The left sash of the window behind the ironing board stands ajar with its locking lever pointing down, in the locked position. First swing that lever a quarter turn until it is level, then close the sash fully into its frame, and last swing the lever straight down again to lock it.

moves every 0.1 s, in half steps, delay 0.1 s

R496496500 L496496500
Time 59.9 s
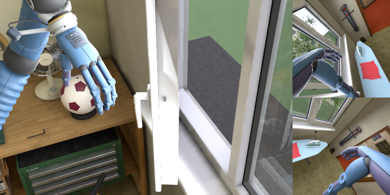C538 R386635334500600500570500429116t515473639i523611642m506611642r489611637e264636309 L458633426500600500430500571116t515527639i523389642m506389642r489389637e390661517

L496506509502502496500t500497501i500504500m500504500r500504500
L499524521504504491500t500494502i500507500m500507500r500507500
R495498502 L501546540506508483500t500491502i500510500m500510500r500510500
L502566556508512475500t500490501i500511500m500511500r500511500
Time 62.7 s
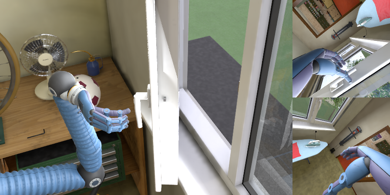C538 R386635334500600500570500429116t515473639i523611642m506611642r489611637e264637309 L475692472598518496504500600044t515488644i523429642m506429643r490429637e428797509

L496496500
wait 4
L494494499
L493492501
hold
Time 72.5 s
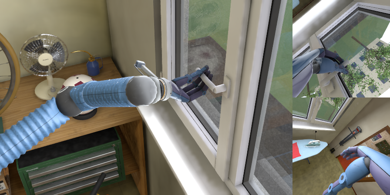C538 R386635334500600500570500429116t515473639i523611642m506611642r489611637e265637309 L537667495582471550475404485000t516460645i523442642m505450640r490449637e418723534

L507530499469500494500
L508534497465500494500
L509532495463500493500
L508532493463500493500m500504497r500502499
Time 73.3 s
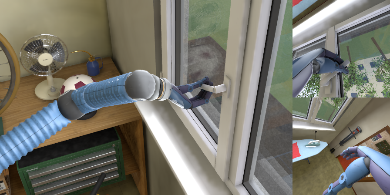C538 R386635335500600500570500429116t515473639i523611642m506611642r489611637e265637309 L538677494581490558467411530000t516459645i521443642m505451640r489450637e418729535

L511524481464502492500
L512524479464504492500
L513522477462506491500
L513520477463504489500
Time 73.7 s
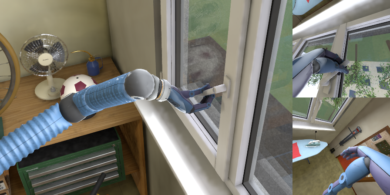C538 R386635335500600500570500429116t515473639i523611642m506611642r489611637e265637309 L539682491582500558463424553000t517459645i521443642m505451639r489450637e418734536

L512518475465504490500
L513516473465504490500
L513514473464504487500
L514512471464504487500
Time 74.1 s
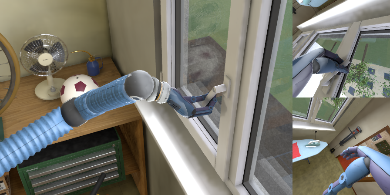C538 R386635335500600500570500429116t515473639i523611642m506611642r489611637e265637309 L540687488584509554460443572000t518459645i521443642m505452639r489450637e418740537

L514510471464504487500
L515506469464504487500
L515504469465504485500
L514502471465504485500
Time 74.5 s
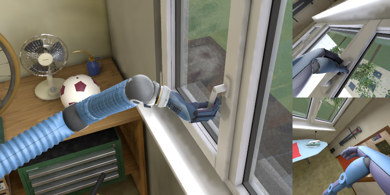C538 R386635335500600500570500429116t515473639i523611642m506611642r489611637e265637309 L542690483586514548458467585000t518458645i521443642m505452639r489451637e418747538

L514500471465504485500
L512498475470502488500
L510496478477500489500
L510494480482500491500e496506505
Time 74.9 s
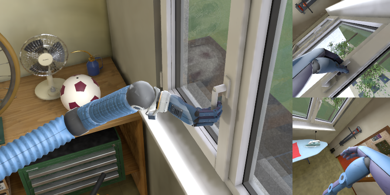C538 R386635335500600500570500429116t515473639i523611642m506611642r489611637e265637309 L544691478589517542459492591000t519459645i521444642m505452639r489451637e418753538

L512494479487500494500
hold
L510494483
L511494481
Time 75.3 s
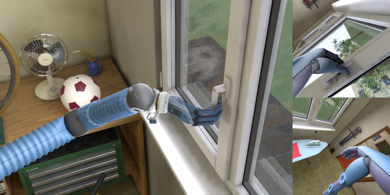C538 R385635336500600500570500429116t515473639i523611642m506611642r489611637e264637308 L544691477590517540459502591000t518463646i521447641m505453639r489451637e418755539

hold
L510498485t499477495i499511494m500501499
L509498486t499491499i500504499r500501500
L508498488t500499500i500499500m500499500r500499500
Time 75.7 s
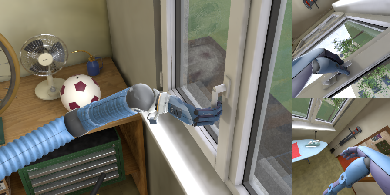C538 R385635335500600500570500429116t515473639i523611642m506611642r489611637e264637308 L545691477590516540459502591000t518465646i521448641m505453639r489451637e418755539

L507498490t500498500
L506500496t499496500i500498500m500499500r500498500
L505500504i500498500m500499500r500498500
L500500509t499493500i500496500m500497500r500496500
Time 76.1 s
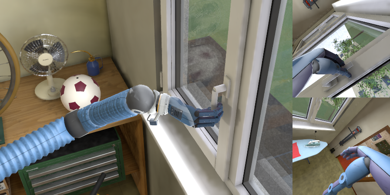C538 R385635334500600500570500429116t515473639i523611642m506611642r489611637e264637308 L545691475590516540459502591011t519475647i521447641m505451639r489450637e418755538

L497500507t498500500i500492501m500489501r500491500
L487500498t497509498i501489501m500485502r500485501
L469496490t496517497i501487501m500483502r500485501
L449494482498500499500t497519497i501487501m500485502r500485500
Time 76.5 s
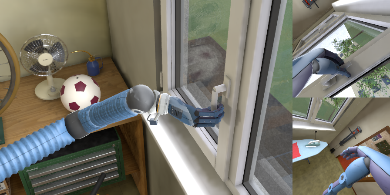C538 R386635335500600500570500429116t515473639i523611642m506611642r489611637e265637309 L544692476590517541459502591020t517474647i521439642m505441640r489440637e418756538

L433492477t499515498i501488500m500487501r500487500
R492496498 L429494473i501492500m500491501
L438496477r500495500
L449498482
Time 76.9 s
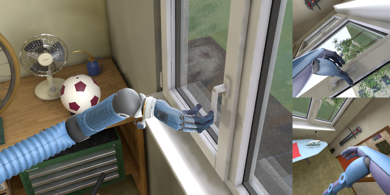C538 R386635334500600500570500429116t515473639i523611642m506611642r489611637e264637308 L532691472590516540459503591056t514494644i523424642m505424642r489423637e417762538

L466496488
L477496493
hold
R493496501
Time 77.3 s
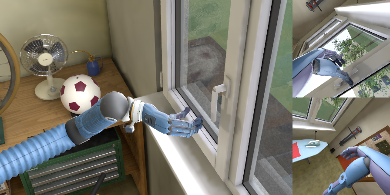C538 R386635334500600500570500429116t515473639i523611642m506611642r489611637e264637309 L525692469590517540459503591058t515495643i523422642m506423642r489421637e417764538

hold
hold
hold
hold
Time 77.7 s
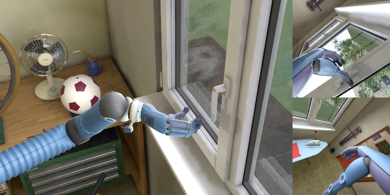C538 R386635334500600500570500429116t515473639i523611642m506611642r489611637e264637309 L525691469590517540459503591058t515495643i523422642m506423642r489421637e417764538

hold
hold
hold
hold
